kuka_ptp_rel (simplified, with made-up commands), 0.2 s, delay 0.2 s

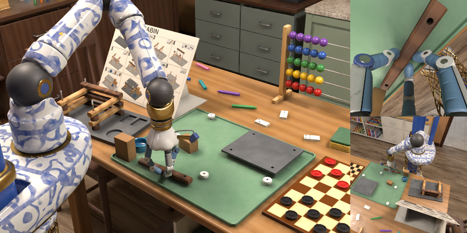R joints 7 58 -58 133 84 47 66, 234 -278 31, 0 0 -100, -97 24 0, 22, tips 0 -25 147, 12 8 145, -14 9 146. Torso joints 532. Base. Camera -786 -801 840, 79 37 -48, 41 -91 -4

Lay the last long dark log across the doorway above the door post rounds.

PTP_REL {A1 -8.13, A2 -3.96, A3 -6.89, A4 2.41, A5 -6.22, A6 1.96, A7 6.26}
GRIP(5.6)
SET_index({index_x -1.6, index_y 1.1, index_z -0.2})
SET_middle({middle_x 1.8, middle_y 0.6, middle_z -0.5})
SET_torso({t1 1.2})
